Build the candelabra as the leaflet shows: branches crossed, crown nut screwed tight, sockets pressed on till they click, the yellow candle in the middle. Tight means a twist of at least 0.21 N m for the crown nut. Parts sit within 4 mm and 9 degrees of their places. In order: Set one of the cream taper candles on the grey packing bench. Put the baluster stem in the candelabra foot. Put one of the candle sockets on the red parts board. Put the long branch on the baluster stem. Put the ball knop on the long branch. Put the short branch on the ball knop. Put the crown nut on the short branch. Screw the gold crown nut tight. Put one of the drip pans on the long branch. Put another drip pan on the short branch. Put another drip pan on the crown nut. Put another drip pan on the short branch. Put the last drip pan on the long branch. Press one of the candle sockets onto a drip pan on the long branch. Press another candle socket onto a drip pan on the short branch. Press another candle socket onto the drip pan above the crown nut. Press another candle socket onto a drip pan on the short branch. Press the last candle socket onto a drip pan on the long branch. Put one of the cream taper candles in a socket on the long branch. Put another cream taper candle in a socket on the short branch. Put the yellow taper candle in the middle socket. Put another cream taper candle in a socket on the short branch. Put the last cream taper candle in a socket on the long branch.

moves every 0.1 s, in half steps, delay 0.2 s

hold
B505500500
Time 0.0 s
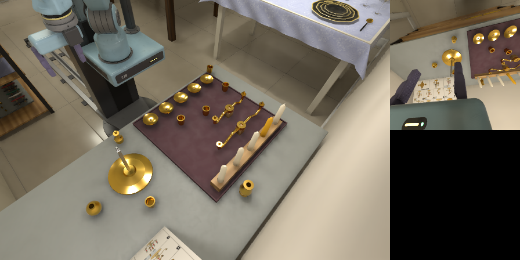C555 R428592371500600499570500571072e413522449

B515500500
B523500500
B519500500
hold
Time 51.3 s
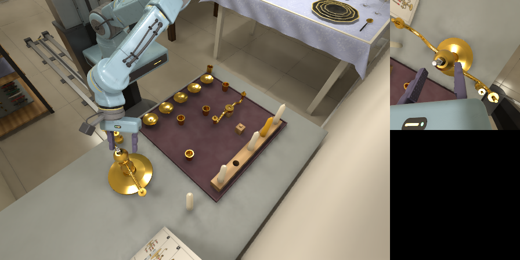C555 R448633331494583445401501511056e489567430

R584516560504506500500e546520575
R584518560e540520575
R586518560503504499500e537522576
R586520562504504500500
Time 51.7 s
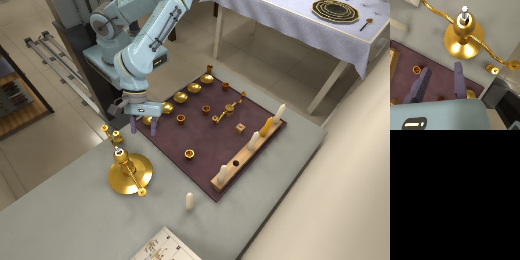C555 R465635344493585448401501514048e499570446

R586520562504504500500
R586518560504504500500
R586518560504504500500
R586518560504504500500e519532567
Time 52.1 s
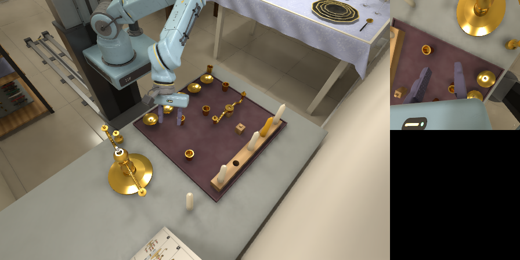C555 R484639358492586450401501517048e505575463

R585518562504504500500
R586518560
R586518560503504499500
R586518560504504500500
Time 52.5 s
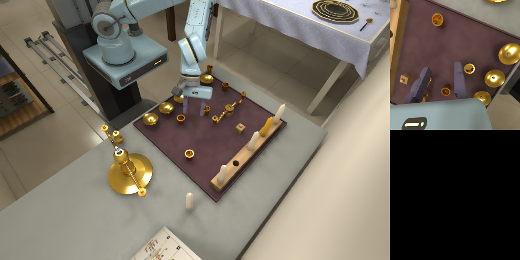C555 R503643371491588453402500520048e509581477

R586518562504504500500
R582518559504504500500
R581518558504504500500e506532534
R566514546e505526526
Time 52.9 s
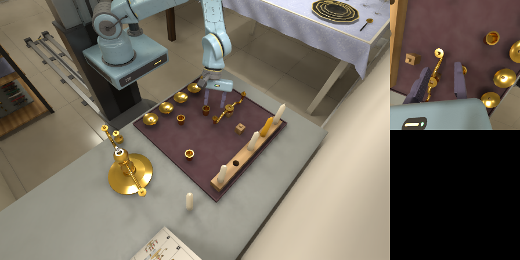C555 R522647385490589456403500523048e510587486

R547510533
R527506519501502498500
hold
hold
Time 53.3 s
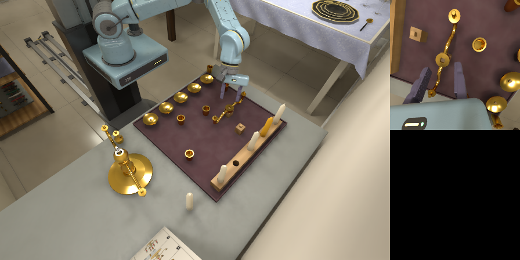C555 R535649394489590457403500524048e511591491

R500500500
hold
hold
hold
hold
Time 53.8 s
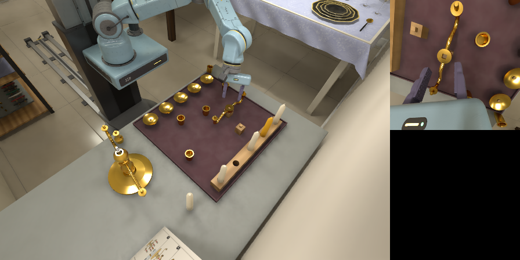C555 R536650394489590457403500525048e511591491

R501514492
R501528485
R500536483
R498534482
R497532484
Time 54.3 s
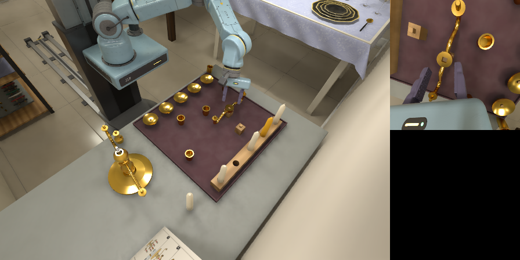C555 R536655392489590457403500525048e512594488

R498526489500500500491
R503512493
R506504496500500500460
R505500498500500500461
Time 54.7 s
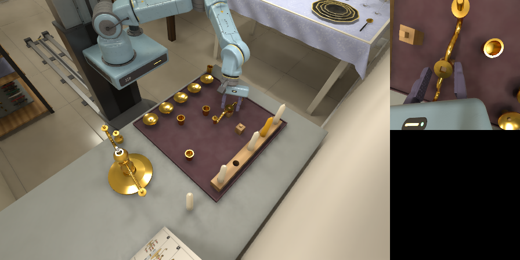C555 R536660389489590457403500525039e513597485

hold
R500500500
hold
hold
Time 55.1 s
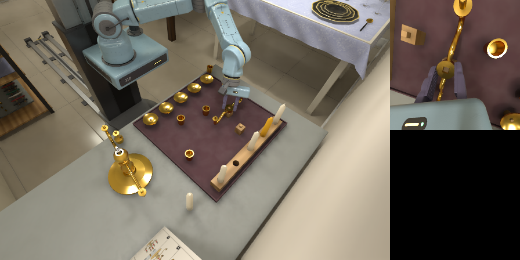C555 R537660389489590457403500525032e513597485

R500486500
R499470497
R487454489
R470446478500502500500
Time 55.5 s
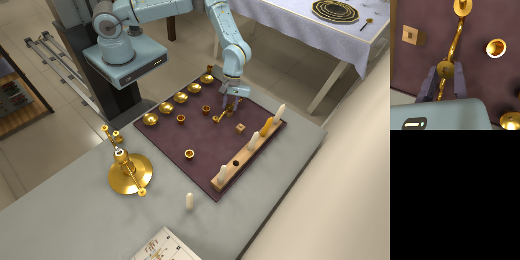C555 R537657389489590458403500525032e513596485

R450444462
R434448449500504500500
R426448442500506500500
R426450442500504500500e490468458
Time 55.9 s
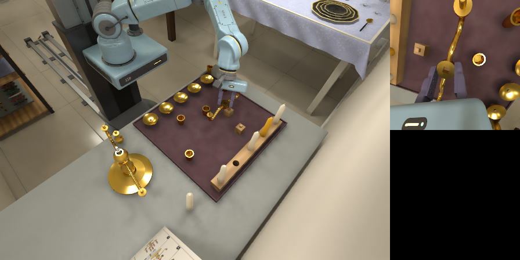C555 R526646381488590458404500527032e511587480

R426448442500504500500
R426450442500506500500
R426448442
R425450444500504500500
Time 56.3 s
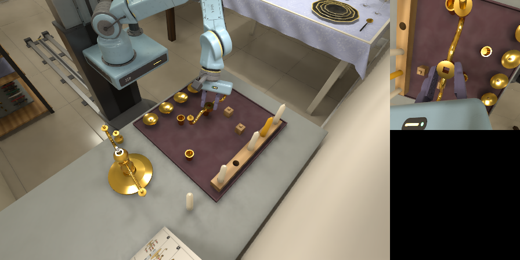C555 R509635368487590458405500530032e508579470

R425450444500506500500
R424450441500506500500
R424452441500504500500
R424456441498506499500
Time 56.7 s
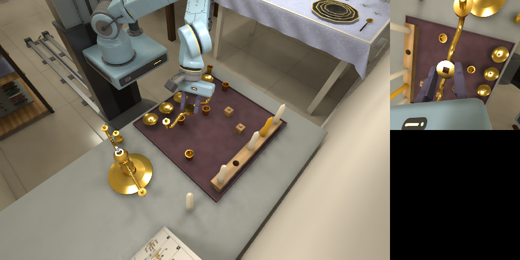C555 R493624355485590459406500534032e503571458

R422462441498506499500e473486436
R419470437500506500500
R419482437500506500500
R419496437
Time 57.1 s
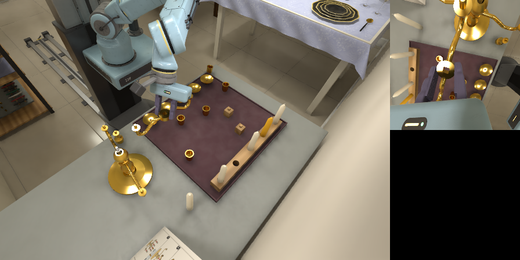C555 R475616342484590460407500538032e496567444

R422516441500502500500
R432528447500502500500
R450530462
R472522479498502499500
